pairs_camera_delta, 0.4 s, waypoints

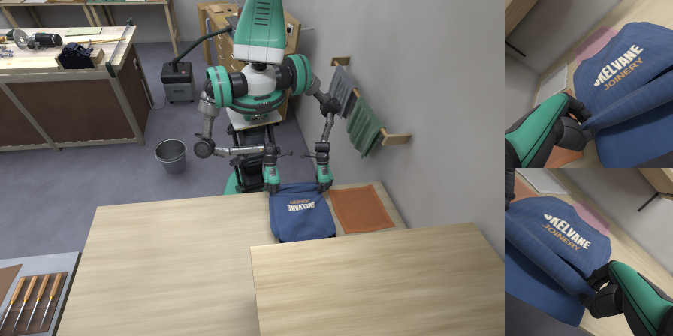R 113 108 1293, -2 66 75, 15 75 -65, 4, tips 22 41 123, 23 62 126, 4 56 125, -12 52 122, -27 54 109. L 347 103 1301, -2 65 76, -16 -75 64, 6, tips 13 -39 123, 20 -59 125, 4 -61 125, -13 -57 122, -28 -57 109. Base. Camera 1126, 2 -64 -77

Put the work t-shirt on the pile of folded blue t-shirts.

R: position x=+0 y=+1 z=+9 rotation rx=+0.6 ry=-0.4 rz=-0.1 grip=-4 thumb thumb_x=-4 thumb_y=+15 thumb_z=-6 index index_x=-2 index_y=-14 index_z=-5 middle middle_x=+0 middle_y=-4 middle_z=-2 ring ring_x=+0 ring_y=+1 ring_z=+0 little little_x=+0 little_y=+1 little_z=+0 | L: position x=+2 y=+0 z=+5 rotation rx=+0.1 ry=-0.1 rz=-0.1 grip=-6 thumb thumb_x=+4 thumb_y=-18 thumb_z=-7 index index_x=+0 index_y=+11 index_z=-3 middle middle_x=+1 middle_y=+7 middle_z=-2 ring ring_x=+1 ring_y=+2 ring_z=-1 little little_x=+0 little_y=+0 little_z=+0 | base forward=+0 left=+0 turn_left=+0.0
